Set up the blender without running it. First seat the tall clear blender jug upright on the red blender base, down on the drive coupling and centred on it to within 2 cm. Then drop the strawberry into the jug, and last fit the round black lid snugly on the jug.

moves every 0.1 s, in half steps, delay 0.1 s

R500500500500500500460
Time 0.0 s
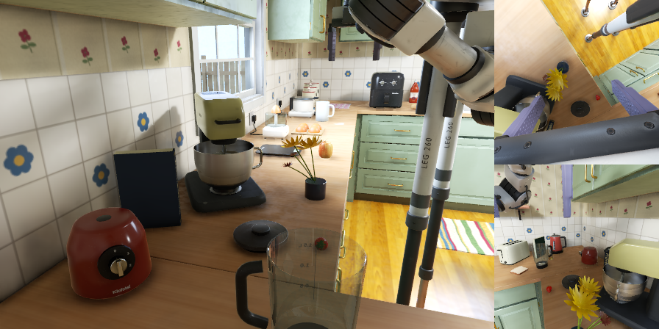C518 R569503480500600499577500436110e556480397

R499502494500496500460
R498506483502492499460
R494512464504484498500
R490520444505472497500
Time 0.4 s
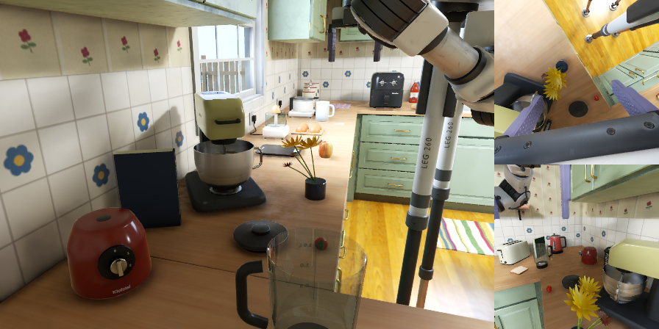C518 R569504478500600500579500439104e556481395

R486528421508460498460
R483534402510452497460
R478538391512446498472
R477540387514444497500
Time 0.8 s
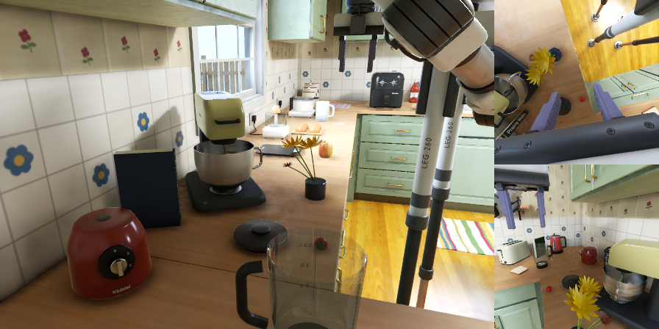C518 R565511460501600507594501466047e562487375

R477538387515442498500
R477538387515442498500
R477540387516442500500e630552396
R474540386517444502500e641554408
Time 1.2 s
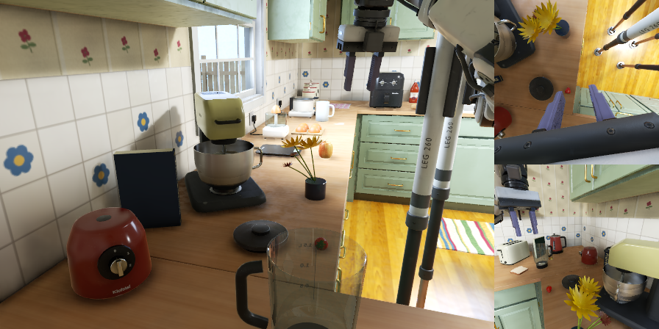C518 R560520435497598519600502509040e580502348

R473538385517444506500
R471538386518442508500
R471538386519442510500
R470536384519442514500
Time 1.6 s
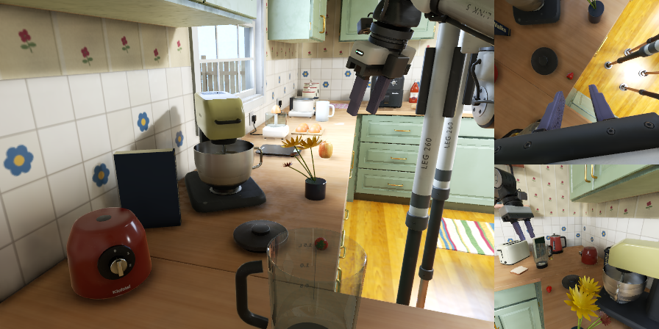C518 R554528410482594528586501550040e610517332

R469536382517442518500
R466536381515444519500
R466536381514444522500
R467536379512442525500
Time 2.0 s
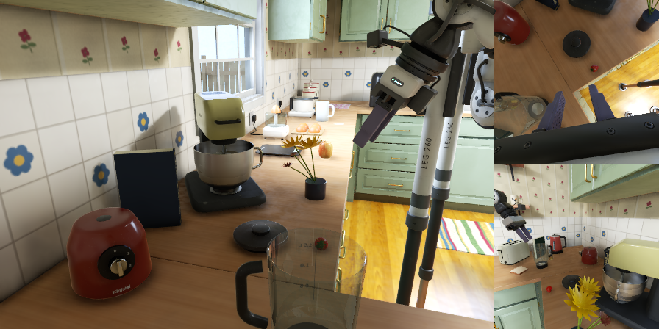C518 R547536384458587527558502582040e634535330

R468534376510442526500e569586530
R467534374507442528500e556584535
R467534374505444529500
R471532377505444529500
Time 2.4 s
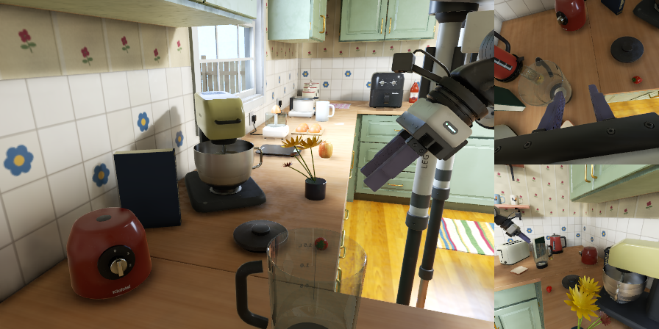C518 R541544357434574510518503598040e650553336

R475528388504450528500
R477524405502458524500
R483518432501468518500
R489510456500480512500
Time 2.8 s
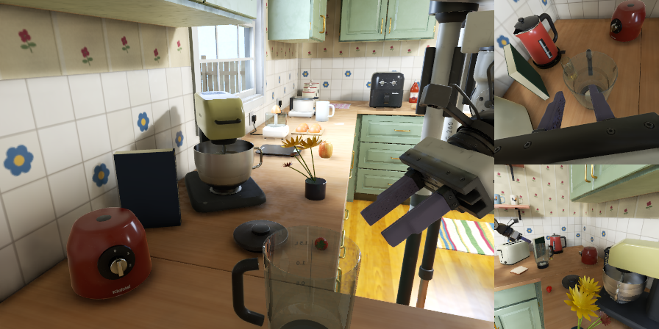C518 R536551335421560487483500599040e656568344

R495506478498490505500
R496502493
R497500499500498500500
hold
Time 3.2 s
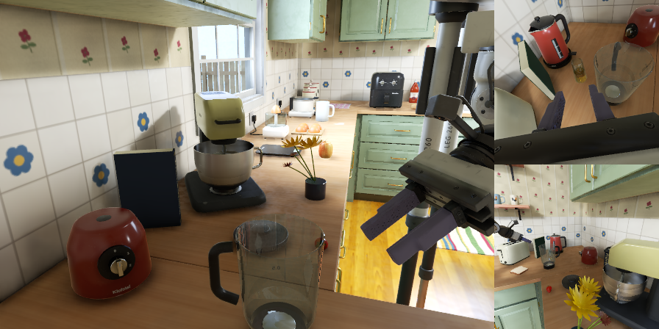C518 R535552330420557481477500597040e656571346

hold
R497500506
R490500515503500501500
R476502531505500502500
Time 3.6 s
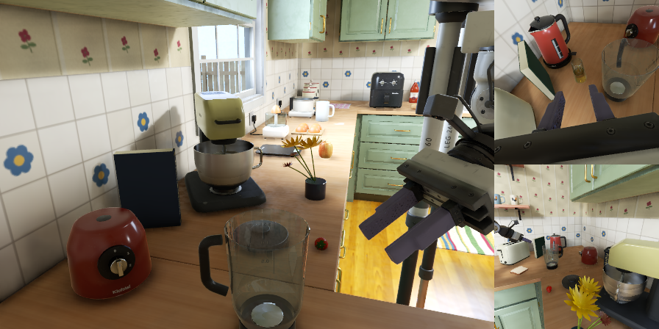C518 R534552331420557481476500597040e655571346

R464502547508500502500
R457506554508500502500
R455510547507500501500
R454518528505500502500
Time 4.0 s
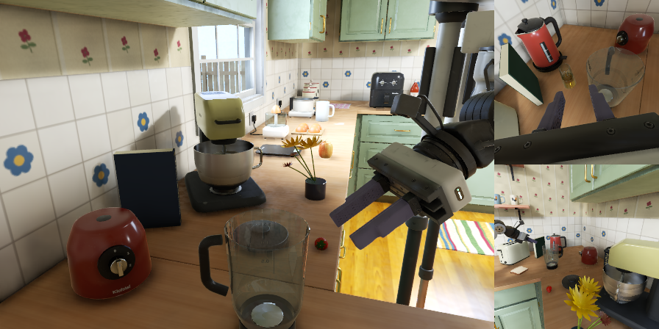C518 R526553341420557484476494597040e649572345

R451528506
R449536494
R449540490
R449540490500500500500
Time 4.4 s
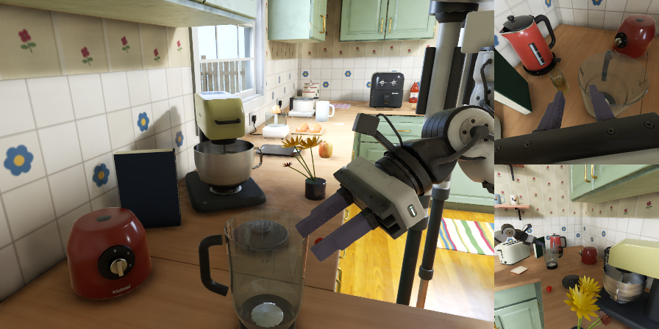C518 R517558342419557485476492597040e641574344

R447546491
R456540490
R468530492
R481520495
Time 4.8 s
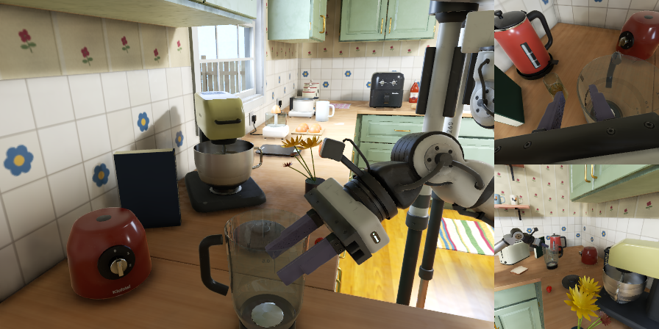C518 R506566341419557485476492597040e634576345

hold
hold
R499508498
hold
R497502499
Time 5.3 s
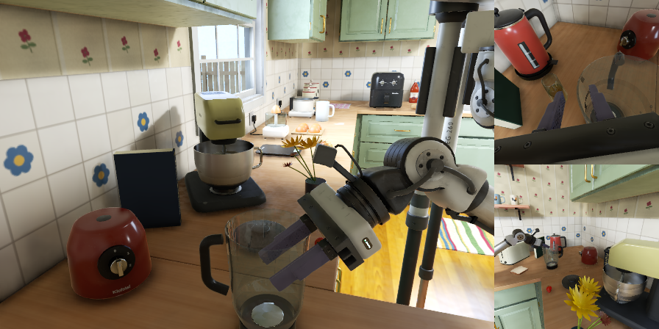C518 R505567340419557485476492597040e633576345

R496496502
R493494508
R490496515
R492502514
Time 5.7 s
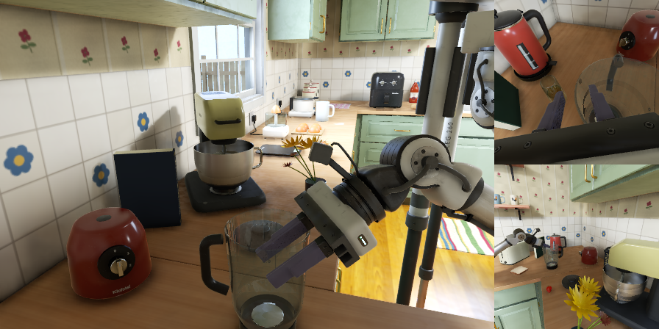C518 R503566342419557485476492597040e631575345

R497506506
hold
hold
R500500500500500500460
hold
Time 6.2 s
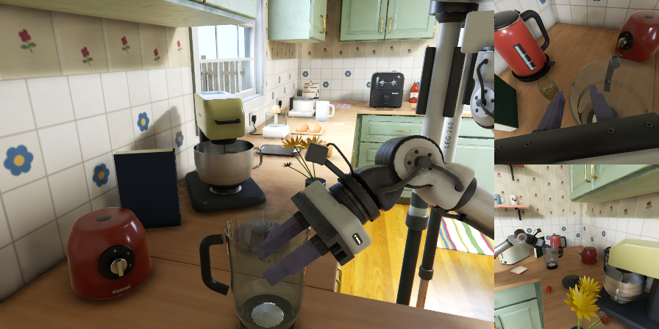C518 R503567343419557484476493597040e630576345

hold
hold
hold
hold
hold
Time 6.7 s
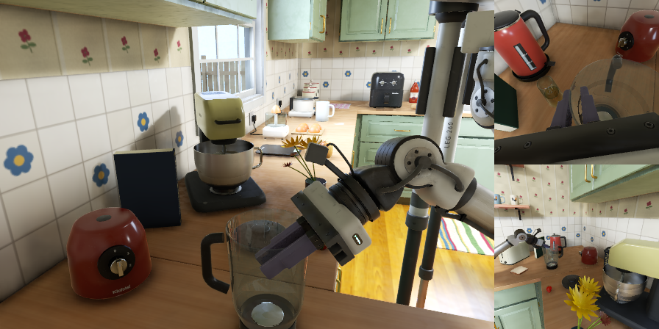C518 R503567343420557484476493597012e630576345

hold
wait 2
R500488500
R498474501503502501500
R495450503505502502500
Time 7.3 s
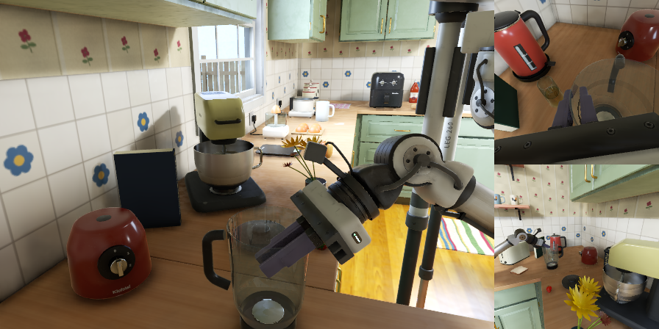C518 R502566343420557484476493597012e630575345

R493428504506500503500
R481412511506500503500
R465408519508500502500
R446416526506500503500
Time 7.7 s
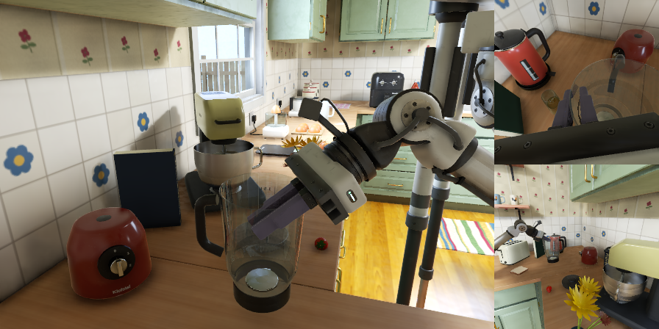C518 R500553344419557487477490597012e625567340

R431428532504500503500
R418444538503502501500
R411454542
R410460543503502501500
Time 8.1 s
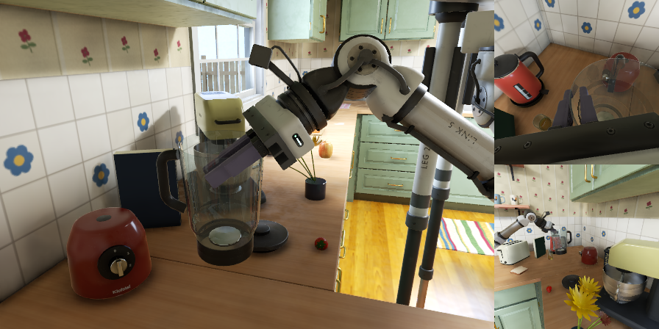C518 R483536352419557489478487597012e607553337

R411464542503502501500
R420468537501504502500
R432472531
R454478521
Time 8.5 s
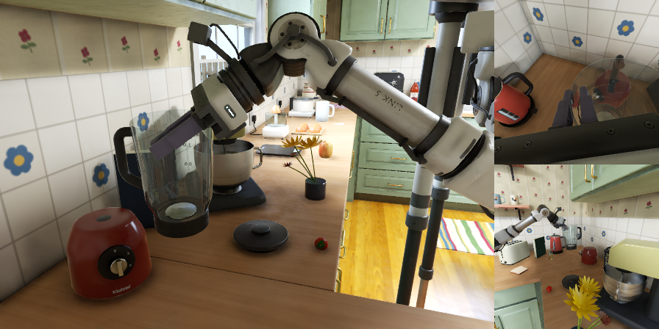C518 R465529361418557490479487597012e589543342

R473486513
R489494504
hold
R502498499503500501500
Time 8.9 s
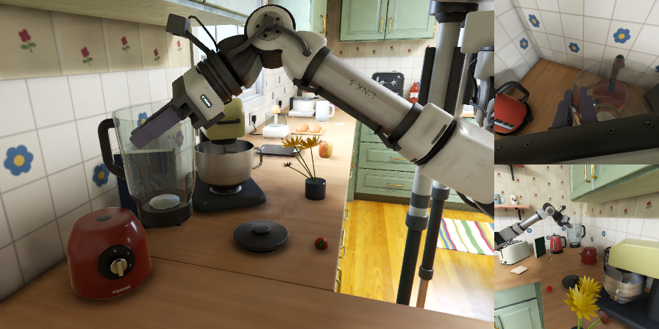C518 R459527363418557490479487597012e583539345

hold
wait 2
R491498505500500500500
R476498511497500499500
R454500521493500499500
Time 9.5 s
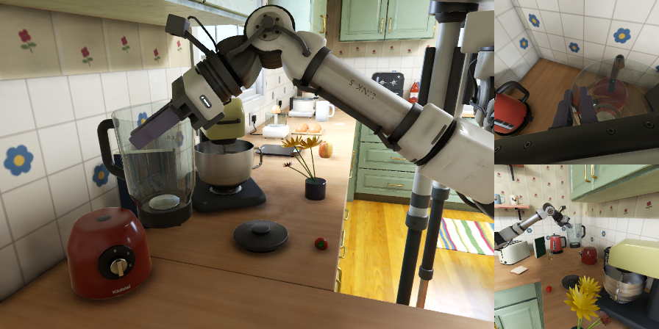C518 R459527363418557490479488597012e582539345

R434504530492502498500
R416510538
R407514542500500500500
R411516542
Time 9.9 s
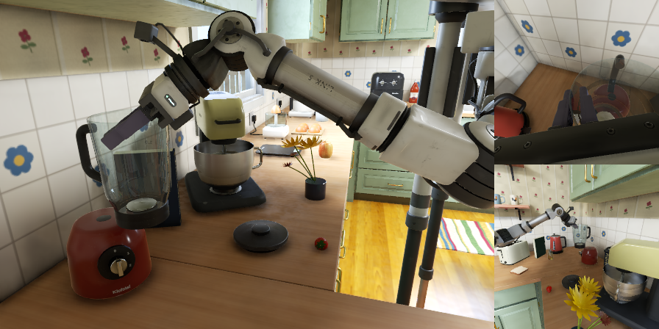C518 R445528368419558487480494598012e572534352

R425512537
R447508525
R469504515
R488504507
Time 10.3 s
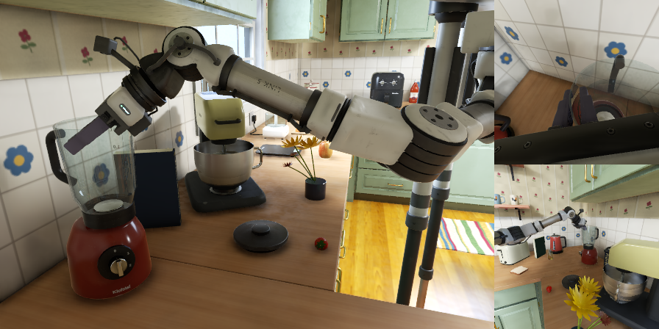C518 R430531375419557486479494598012e560530365

R496506505
R500510500
R500514500
R500518500
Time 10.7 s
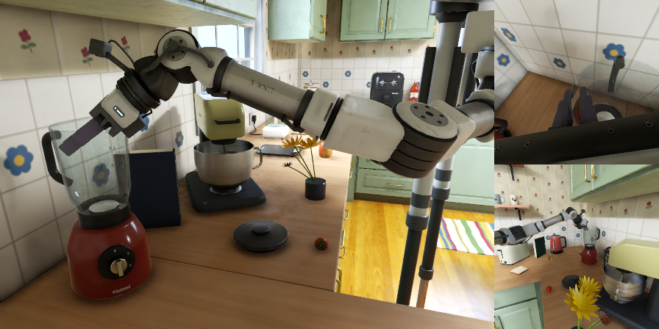C518 R427532377419557486480494598012e558530367

R498520501
hold
hold
R498514501501500497529
R498504501
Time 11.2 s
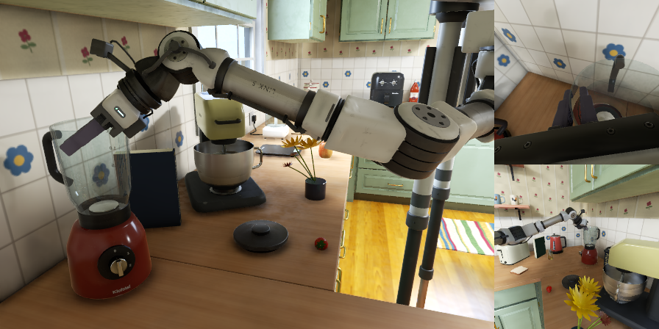C518 R427532377418556487480494598012e559530366

R500502500501500497500
R502500499
R507492501500500504500
R515482503499500510500
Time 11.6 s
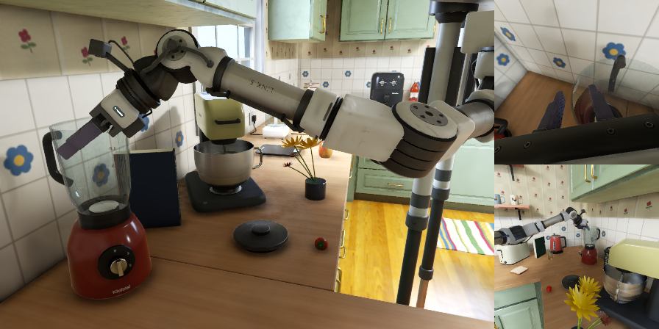C518 R427532377419557486480494598041e558529367

R529464502497500520500
R542448506497500527500
R558446509497500527500
R568454511496500523500
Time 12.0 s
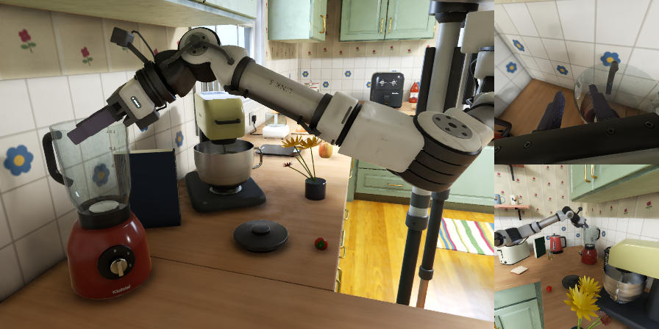C518 R433525378412546486481494598041e564533360

R585474513498498513500
R601496517501498502500
R608518525504496491500
R608536530507494480500
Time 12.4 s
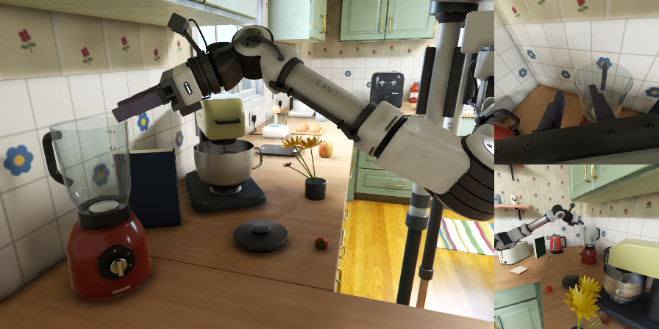C518 R451519381408537484481493598041e576540350

R603556534511492471500
R602568535515488464500
R598574537514486460500
R599576539514488460500
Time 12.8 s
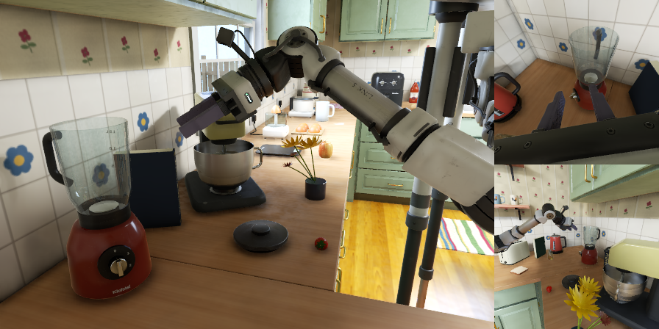C518 R473530388417553482473490596041e582543346

R600576541514488460500e503506501
R599574543514488460500e512468484
R599572543515488457500e518434474
R603572541515488457500e523416471
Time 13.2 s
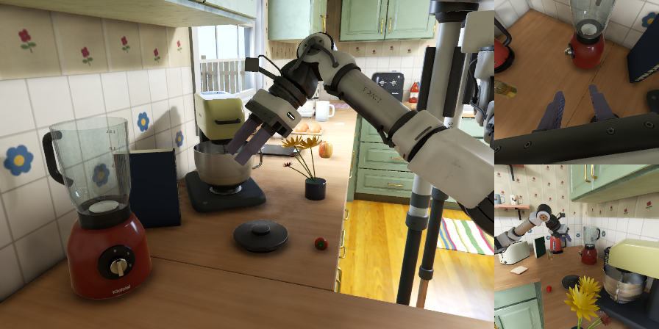C518 R494545396437575482461489591041e584543345

R604572543515488457500e521420477
R604572543515488457500e518434483
R603570541514488460500e511468491
R603570541514488460500e505480497
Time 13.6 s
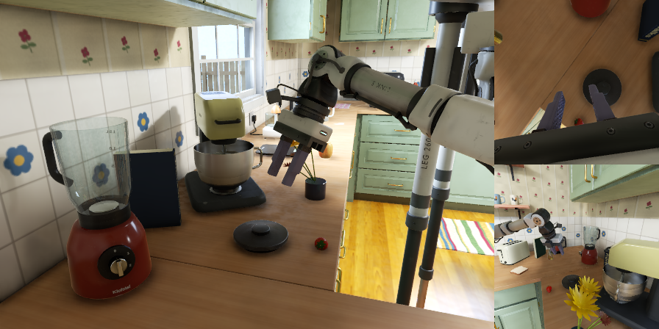C518 R516560405462592486450492586041e589527340

R597574540515488462500e503498501
R586576535513488465500e504524498
R560574526510492476500e503542501
R534566516506496485500
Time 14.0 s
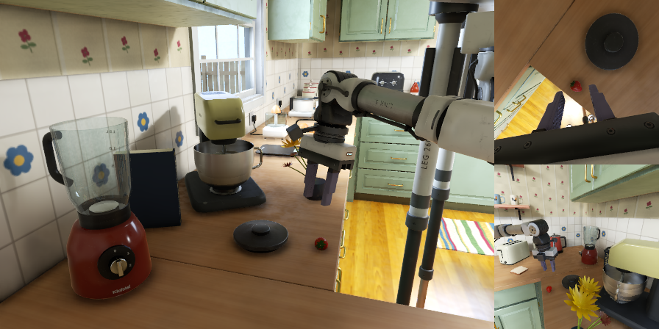C518 R537576413488599494441498580041e590528339

R513550507
R504530503
R501514502
R500504500
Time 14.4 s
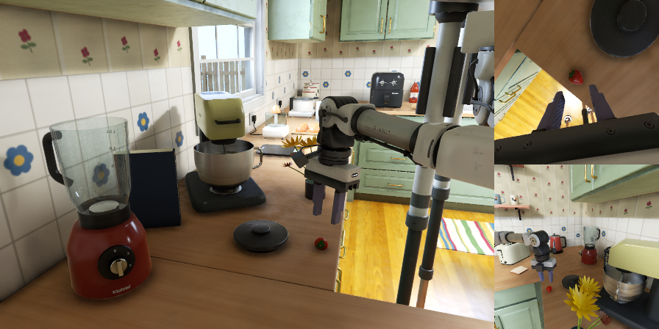C518 R541587415494600496439500579041e591534339

hold
hold
R499502498500496500500
R497506499500492500500
R497510499500486500500
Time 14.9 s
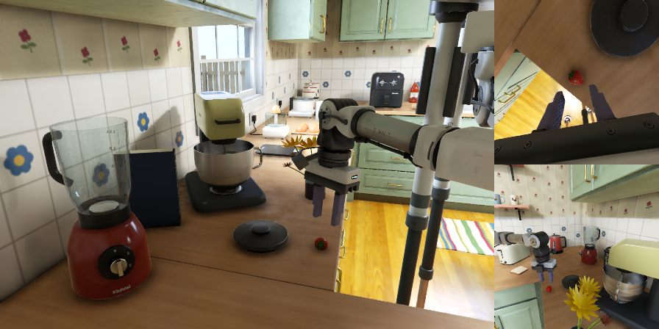C518 R541588415494600496438500579041e591534339

R496514497500478500500
R495520496500472500500
R494524497502468499500
R495528498501466497500
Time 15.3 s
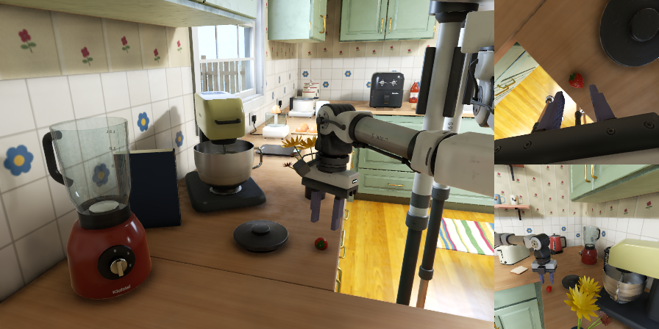C518 R540591414495600495427500568041e590536340

R494532497499470498500
R495538496500480500500
R498542496501488502500
R499538498500494500500
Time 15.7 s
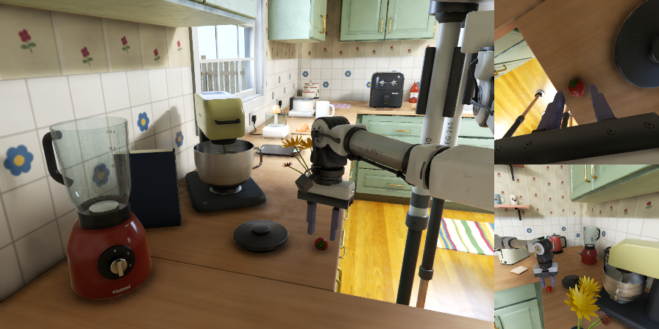C518 R539598413497600494414500552041e590540341

R497526499
R498514501
hold
hold
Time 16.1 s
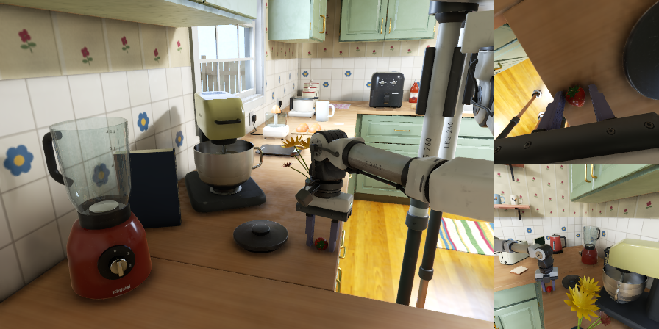C518 R539604413497600494413500549041e590543341

hold
R500500500500500500497
R500500500500500500496
hold
R500500500500500500497
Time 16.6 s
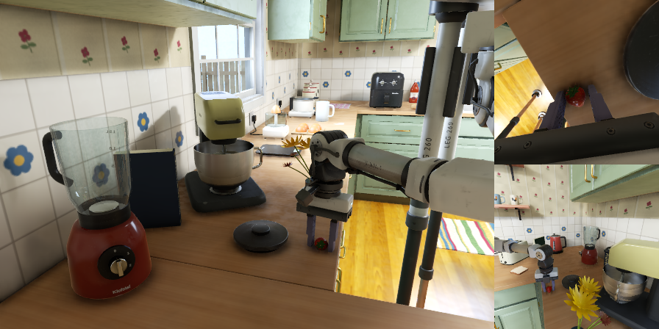C518 R539604413497600494413500549037e590543341

hold
R500500500500500500497
hold
R500500500500500500497
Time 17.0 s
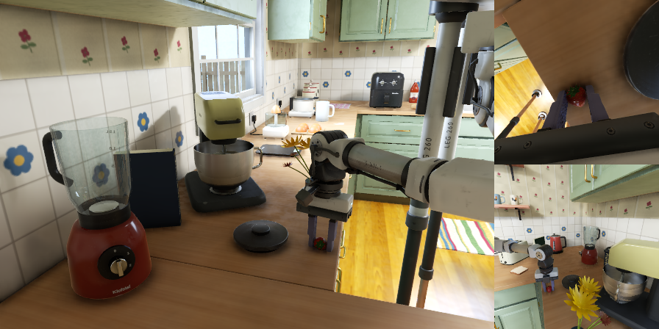C518 R539604413497600494413500549031e590543341

hold
hold
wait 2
R500488500
R499476498
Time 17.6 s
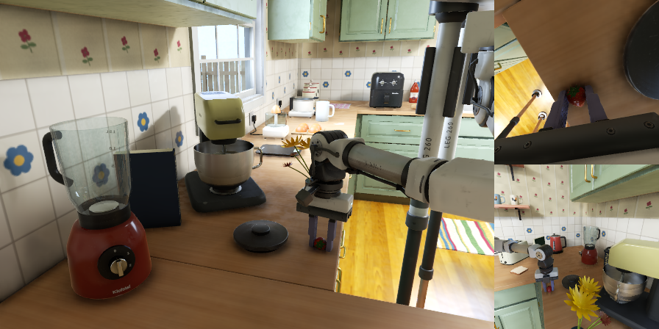C518 R539604413497600494413500549028e590543341

R498456496499500503500
R493436495497502504500
R477414492493508508500e485458502
R457404487488514516500e482446501
